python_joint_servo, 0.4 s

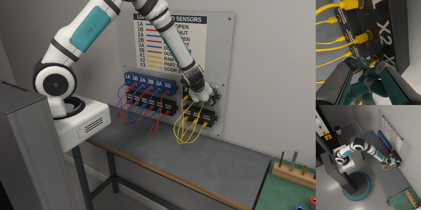R joints 32 39 111 -80 -22 123, 635 -252 1129, 64 3 -77, 28 -94 20, 15, tips 0 -8 146, -14 4 120, 15 22 108, -8 7 147, 20 7 92. Torso joints 933. Base. Camera -321 -642 1646, 73 51 -46, 56 -83 -4
arm.servo_j([0.557, 0.677, 1.933, -1.389, -0.377, 2.147])
arm.gripper.move(0.015)
arm.move_thumb(0.000, -0.008, 0.146)
arm.move_index(-0.014, 0.004, 0.120)
arm.move_middle(0.015, 0.022, 0.108)
arm.move_ring(-0.008, 0.007, 0.147)
arm.move_little(0.020, 0.007, 0.092)
torso.move(0.933)
base.move(0.000, 0.000, 0.000)

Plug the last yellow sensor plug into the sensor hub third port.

arm.servo_j([0.565, 0.672, 1.946, -1.351, -0.390, 2.102])
arm.gripper.move(0.016)
arm.move_thumb(0.000, 0.009, 0.134)
arm.move_index(-0.015, 0.005, 0.118)
arm.move_middle(0.016, 0.022, 0.108)
arm.move_ring(0.010, 0.004, 0.138)
arm.move_little(0.020, 0.007, 0.093)
base.move(0.001, 0.000, 0.001)
